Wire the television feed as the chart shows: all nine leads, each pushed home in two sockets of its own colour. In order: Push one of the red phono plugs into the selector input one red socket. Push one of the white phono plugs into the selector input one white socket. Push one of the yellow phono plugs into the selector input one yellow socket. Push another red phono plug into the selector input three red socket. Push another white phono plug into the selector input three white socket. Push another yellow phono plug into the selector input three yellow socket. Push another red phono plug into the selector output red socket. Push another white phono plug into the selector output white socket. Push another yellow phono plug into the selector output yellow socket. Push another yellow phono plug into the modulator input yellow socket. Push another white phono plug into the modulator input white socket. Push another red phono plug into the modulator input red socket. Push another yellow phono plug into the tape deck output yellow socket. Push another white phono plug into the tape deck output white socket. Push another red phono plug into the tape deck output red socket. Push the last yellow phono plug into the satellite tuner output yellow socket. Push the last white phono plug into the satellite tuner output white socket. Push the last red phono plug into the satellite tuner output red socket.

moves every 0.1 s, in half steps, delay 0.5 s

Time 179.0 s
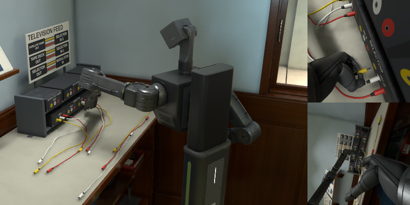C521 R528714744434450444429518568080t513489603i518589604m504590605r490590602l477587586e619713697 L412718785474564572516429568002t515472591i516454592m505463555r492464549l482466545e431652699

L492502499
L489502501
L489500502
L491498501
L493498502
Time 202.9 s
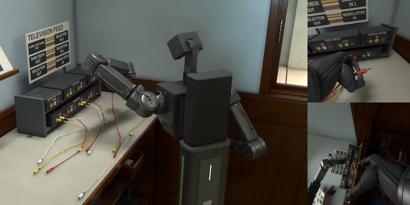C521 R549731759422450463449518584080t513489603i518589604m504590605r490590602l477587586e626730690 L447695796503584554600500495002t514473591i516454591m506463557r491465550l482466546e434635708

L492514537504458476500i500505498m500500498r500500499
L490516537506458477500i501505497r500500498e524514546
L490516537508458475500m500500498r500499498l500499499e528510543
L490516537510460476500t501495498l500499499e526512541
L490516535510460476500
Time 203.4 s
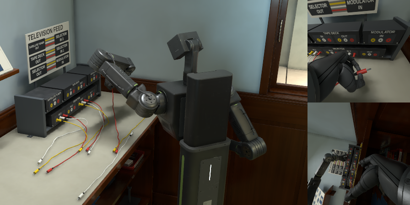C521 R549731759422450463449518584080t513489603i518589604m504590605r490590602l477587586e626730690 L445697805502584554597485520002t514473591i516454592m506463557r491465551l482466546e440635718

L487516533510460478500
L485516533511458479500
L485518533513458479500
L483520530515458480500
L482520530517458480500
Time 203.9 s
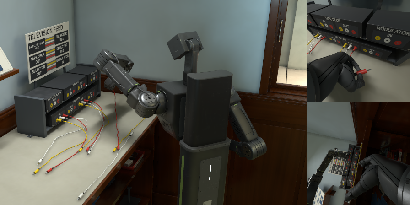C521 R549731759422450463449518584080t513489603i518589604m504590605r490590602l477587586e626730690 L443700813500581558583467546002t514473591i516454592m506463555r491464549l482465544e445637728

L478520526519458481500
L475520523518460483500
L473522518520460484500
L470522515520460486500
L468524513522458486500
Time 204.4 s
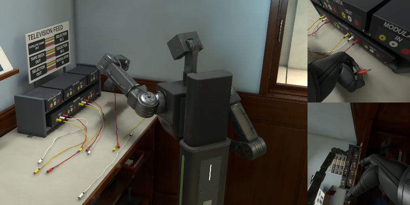C521 R549731759422450463449518584080t513489603i518589604m504590605r490590602l477587586e626730690 L440704821494577564560451564002t514473591i516454592m506463554r491464549l482465544e448644735

L469528511521460488500
L468536508518468491500
L468542508512480496500i501504498
L475540506t501497499i500503499m500500501
L482534502503496499500r500501501l500501501
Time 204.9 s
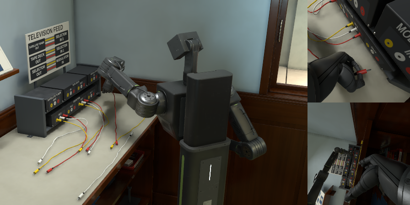C521 R549731759422450463449518584080t513489603i518589604m504590605r490590602l477587586e626730690 L434709826483569570533436570002t514473591i516454592m506463554r491464549l482465544e448650739

L491520501m500500502
Lt501496499i501504498r500501502
L501502498
hold
hold
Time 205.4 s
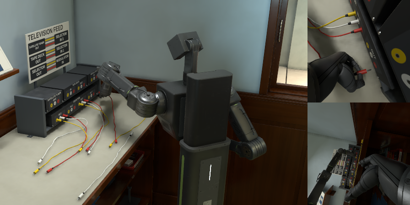C521 R549731759422450463449518584080t513489603i518589604m504590605r490590602l477587586e626730690 L427716828474563573517429568002t514473591i515454592m506463555r491464549l482465544e448657741

hold
L491498495
L483500494
L480500495
L485500499
L489498501
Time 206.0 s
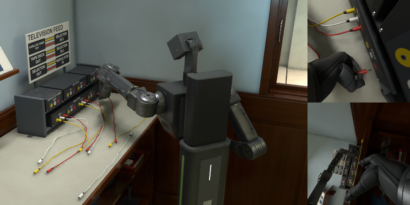C521 R549731759422450463449518584080t513489603i518589604m504590605r490590602l477587586e626730690 L427718828474563573516428568002t514473591i516454592m506463556r492465551l482466545e448658741

L493498502
L494498500
L494500500
hold
hold
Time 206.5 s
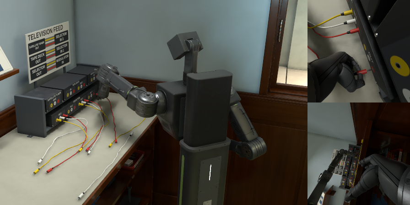C521 R549731759422450463449518584080t513489603i518589604m504590605r490590602l477587586e626730690 L424719828474563573516428568002t514473591i516454592m506463556r492465551l482466545e447659741

hold
hold
hold
hold
hold
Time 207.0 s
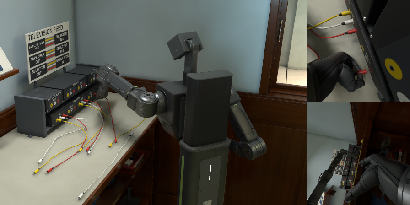C521 R549731759422450463449518584080t513489603i518589604m504590605r490590602l477587586e626730690 L422719828474563573516428568002t514473591i516454592m506463556r492465551l482466545e447660741

hold
hold
hold
L499498502500490500500t502495498i501505497m500500501l501500501
L501498504500480500500t502492497i501507496m499500500r500500499l501500500
L499498504500480500500t502491496i502508495m500500498r500499498l500499499
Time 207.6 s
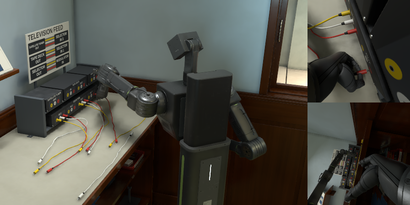C521 R549731759422450463449518584080t513489603i518589604m504590605r490590602l477587586e626730690 L422719828474563573516428568002t514473591i516454592m506463556r492465551l482466545e447660741

L497498503t502490496i502509495
L493498502t502489495i501511494m500500498r500499498l500499498
L489498501t503488494i498512493m500500498r500499498
L491498503t504486493i496512492
L493500502t504488493i500513491m500499498
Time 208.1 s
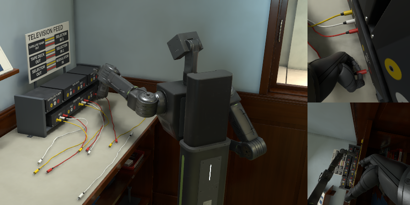C521 R549731759422450463449518584080t513489603i518589604m504590605r490590602l477587586e626730690 L422719829470563571512428569001t513472591i516454592m505463557r492465550l482466546e449661742

L494500500t504486493i502514490
Lt504485492i503516489
Lt505484491i504517487
hold
Li504517487
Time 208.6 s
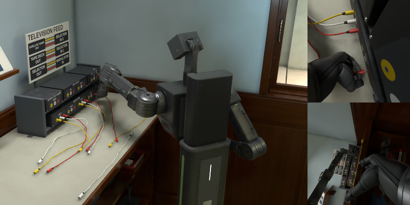C521 R550731759422450463449518584080t513489603i518589604m504590605r490590602l477587586e626730690 L421718829467563570509429569000t512471590i516454593m506463553r492464547l482465543e450662744

hold
hold
L497500497499502497500
L494500498499504497500
hold
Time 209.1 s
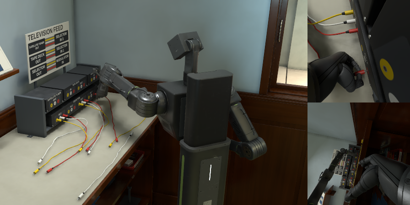C521 R550731759422450463449518584080t513489603i518589604m504590605r490590602l477587586e626730690 L421718830467563570510429569001t511471590i515454593m505462552r492464547l482465543e451662744

L492500499
L489500501
L489500501
L489500501
hold
hold
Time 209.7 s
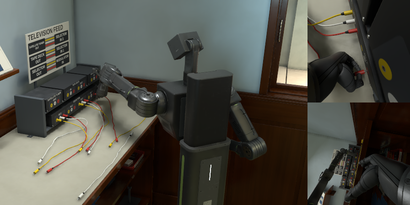C521 R550731759422450463449518584080t513489603i518589604m504590605r490590602l477587586e626730690 L421718830468564570510429570001t511471590i515454593m505462552r492464547l482465543e451663744

hold
hold
hold
L494500498t506480488i505520483
L496498499t505484491i504517488
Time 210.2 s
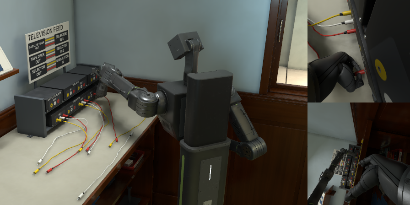C521 R550731759422449463449518584080t513489603i518589604m504590605r490590602l477587586e626730690 L420718830469564570510429570001t512471590i515454593m505462552r492464547l482465543e451663745

Lt501494498i501506497
Lt500501500i500499500
Lt500502500
L499500497t501503500i500498500
Lt501503500i500498500
Lt500506501i499493499m500501501r500501501l500500501
Lt501506501i499492499m500501505r500501504l500501503
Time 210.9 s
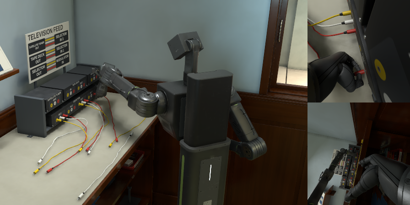C521 R550731759422450463449518584080t513489603i518589604m504590605r490590602l477587586e626730690 L420718830469564570510429570001t511471590i515453593m505462552r492464547l482465543e451663745

Lt502503500i499494499m500502506r500501503
Lt502499500m500501507r500502504l500502504
L503498499t502498500m500500505r500502503
L511498498502504507500m500500504l501501503
L522500492504508512500r500500502
